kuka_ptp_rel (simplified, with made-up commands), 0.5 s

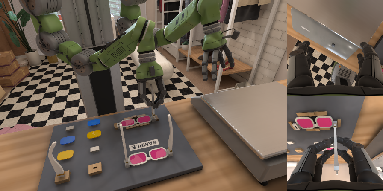R joints -39 -2 54 74 107 138 82, 528 43 107, 39 -9 -92, 26 97 1, 0, tips 18 -6 146, 18 9 146, -18 5 145, -18 -4 145. L joints 17 -16 80 67 127 140 -146, 549 335 169, 34 10 -93, 26 -97 -1, 126, tips 18 74 147, 18 -74 147, -18 -74 147, -18 74 147. Torso joints 676. Base. Camera 954 -217 469, -74 39 -55, 48 87 -4

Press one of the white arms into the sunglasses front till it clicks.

R: PTP_REL {A1 0.06, A2 0.00, A3 -1.13, A4 0.52, A5 0.88, A6 -1.11, A7 0.96}
